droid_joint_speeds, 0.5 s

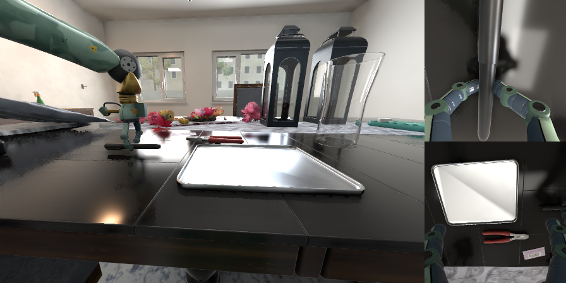R joints 143 18 -95 91 130 -98 -16, 358 3 252, 0 0 -100, 0 100 0, 83, tips 0 -50 96, 0 49 97. L joints 123 48 -123 96 -77 73 43, 457 217 15, 0 0 -100, 100 3 0, 7, tips 0 2 95, 0 -16 96. Torso joints 198. Camera 134 7 111, 97 6 -25, 7 -100 0

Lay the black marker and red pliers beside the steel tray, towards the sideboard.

[0.00, 0.00, 0.00, 0.00, 0.00, 0.00, 0.00, 0.00, 0.000, 0.000, 0.000, 0.000, 0.000, 0.000, 0.16, 0.01, 0.02, 0.11, 0.09, 0.11, 0.75, 1.00, 0.000, 0.000, 0.000, 0.000, 0.000, 0.000, 0.000]
